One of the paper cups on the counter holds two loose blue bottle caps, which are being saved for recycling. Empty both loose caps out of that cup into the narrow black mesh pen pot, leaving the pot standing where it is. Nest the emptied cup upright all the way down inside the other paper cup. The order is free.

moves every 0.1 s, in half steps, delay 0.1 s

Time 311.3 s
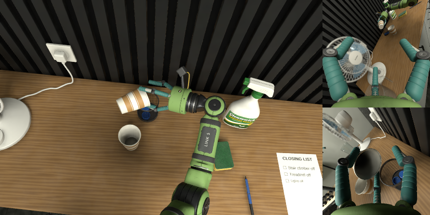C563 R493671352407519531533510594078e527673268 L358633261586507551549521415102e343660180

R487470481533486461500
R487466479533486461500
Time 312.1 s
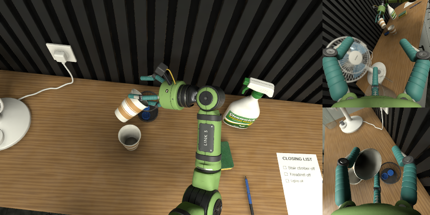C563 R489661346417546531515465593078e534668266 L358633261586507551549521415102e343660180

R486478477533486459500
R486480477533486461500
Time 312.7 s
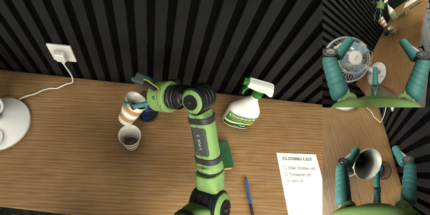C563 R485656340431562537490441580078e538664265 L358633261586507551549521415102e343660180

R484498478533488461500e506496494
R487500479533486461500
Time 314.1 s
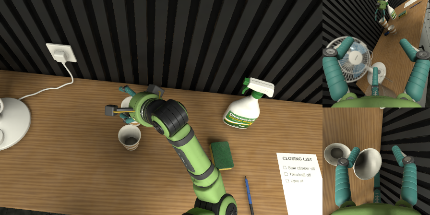C563 R482657335453570553453429552078e541662262 L358633261586507551549521415102e344660180

R489500461
R482508441503500503500
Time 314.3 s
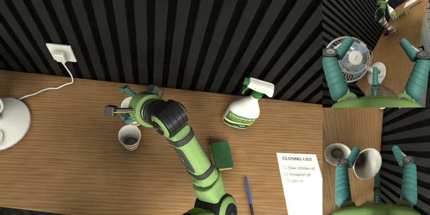C563 R481657334453570553453429552078e541663262 L358633261586507551549521415102e344660180

R479520431
R483538443503500503500
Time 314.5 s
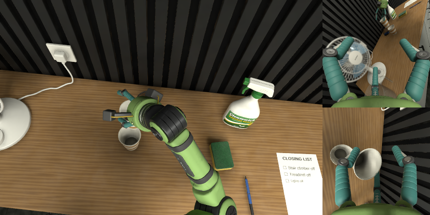C563 R480657330452570553453428552078e541664260 L358633262586507551549521415102e343660180

R490554465
R495568485
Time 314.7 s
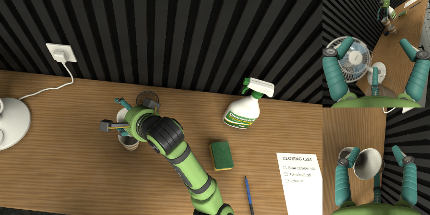C563 R479660325452569554454427551078e541668256 L358633261586507551549521415102e343660180

R499572496
R499570498
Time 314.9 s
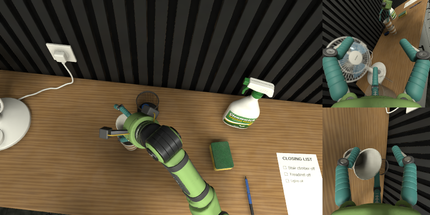C563 R478665323451568554454427551078e540671251 L358633261586507551549521415102e343660180

R500564500
R499558498
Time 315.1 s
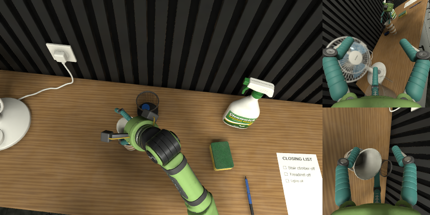C563 R478670323451568554454427551078e539674248 L358633261586507551549521415102e343660180

R500552500
R500542500
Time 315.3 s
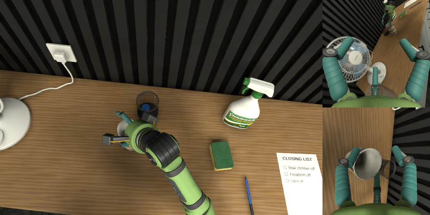C563 R478675323451568554454427551078e538675244 L358633261586507551549521415102e343660180

R500532500
hold
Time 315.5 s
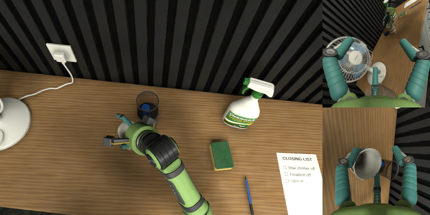C563 R478679323451568554454427551078e538677242 L358633261586507551549521415102e343660180

hold
hold
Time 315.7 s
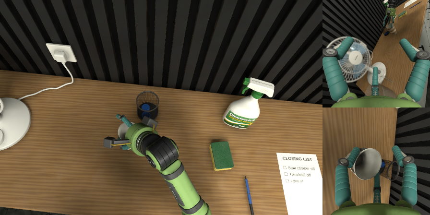C563 R478679323451568555454427550078e538677241 L358633261586507551549522415102e344660180

hold
hold
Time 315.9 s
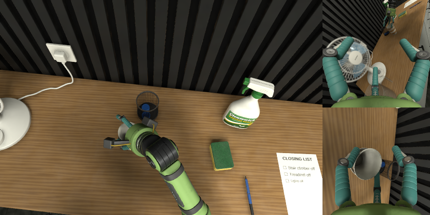C563 R478680323451568555454427550078e538677241 L358633261586507551549522415102e344660180

hold
R502506499498500501524
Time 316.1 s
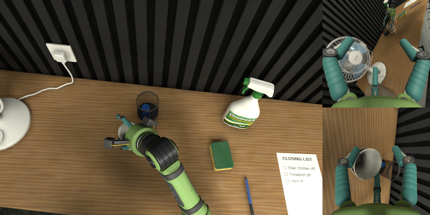C563 R478680323451568555454427550078e538677241 L358633261586507551549522415102e344660180

R500502500
R501496502
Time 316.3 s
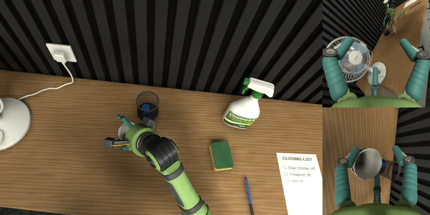C563 R478681323451568554454427551083e538677241 L358633261586507551549521415102e344660180

R502492499
R506488494
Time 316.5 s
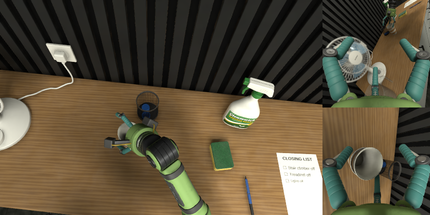C563 R478681323451568554454427551102e538677241 L358633262586507551549521415102e343660180

R512478485
R524458473
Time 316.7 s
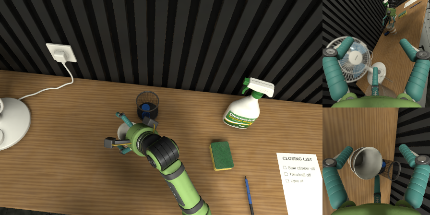C563 R478680323451568554454427551102e538677241 L358633261586507551549521415102e343660180

R535438461e513490489
R543420452
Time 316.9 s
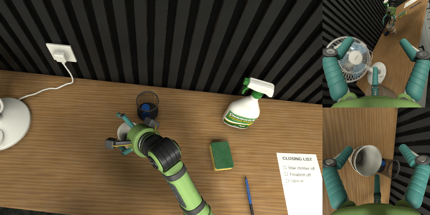C563 R480678321451568554454427551102e539676240 L358633261586507551549521415102e343660180

R542412450
R536418456
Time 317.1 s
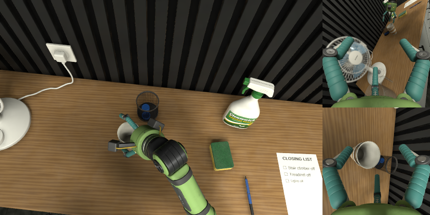C563 R483672318451568555455427551102e540675239 L358633261586507551549521415102e343660180

R527434468
R516458480
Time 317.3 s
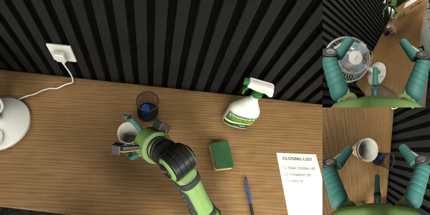C563 R486665314451568555455427551102e541674240 L358633261586507551549521415102e343660180

R509478490
hold
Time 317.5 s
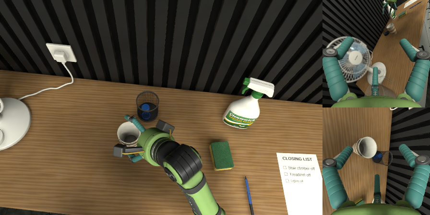C563 R488661312451568555454427551102e542672241 L358633261586507551549521415102e343660180

hold
hold
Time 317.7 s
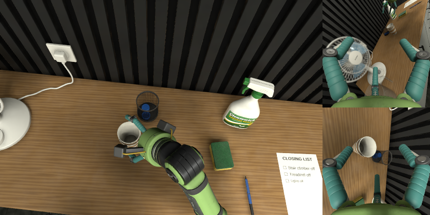C563 R489660312451568554454427551102e543672241 L358633261586507551549521415102e343660180

hold
hold
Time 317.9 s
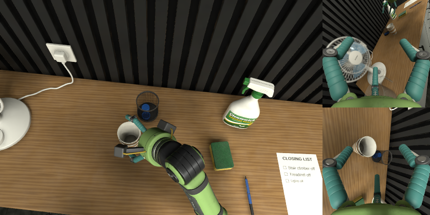C563 R489659312451568554454427551102e543672241 L358633261586507551549521415102e343660180

hold
hold
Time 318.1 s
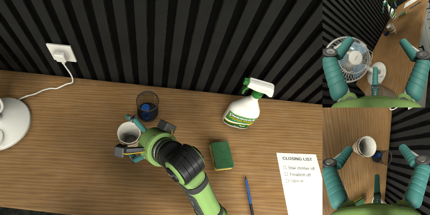C563 R489659312451568554454427551102e543672241 L358633261586507551549521415102e343660180

hold
hold
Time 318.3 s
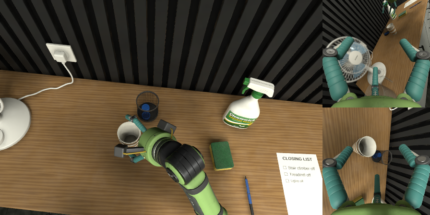C563 R489659312451568554454427551102e543672241 L358633261586507551549521415102e343660180

hold
hold
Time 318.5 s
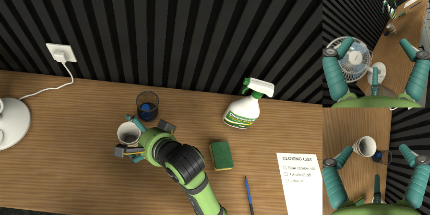C563 R489659312451568554454427551102e543672241 L358633261586507551549521415102e343660180

done
